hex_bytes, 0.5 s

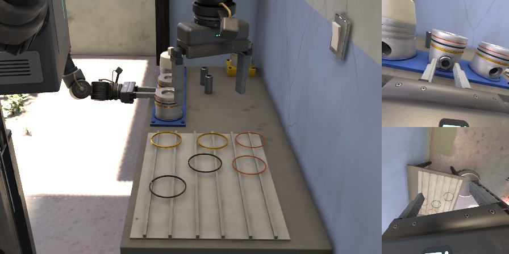R 40 291 672, 0 100 0, -90 0 -43, 110. L -139 669 1526, 100 1 0, 0 -1 -100, 41. Base. Camera 700, 1 47 88, 100 -2 0

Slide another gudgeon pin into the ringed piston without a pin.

80480D80280080080000080080F77D80481B7FBA087FE800803
